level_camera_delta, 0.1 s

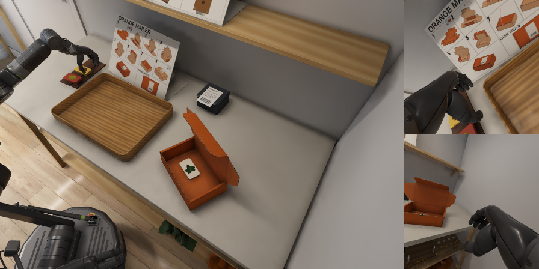R -226 691 155, 41 78 46, 86 -50 9, 42, tips 15 19 124, 21 75 125, 4 76 125, -12 76 122, -27 78 109. L -553 790 1053, 1 100 -1, -60 0 -80, 63, tips 15 -8 124, 21 -86 125, 4 -86 126, -13 -86 122, -27 -88 109. Base. Camera 894, 1 78 62, 100 -1 0

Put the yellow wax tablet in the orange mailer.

R500500500500500500501t500500500i500500500m500500500r500500500l500500500 L468504533501495501501t500500500i500500500m500500500r500500500l500500500 B500500500
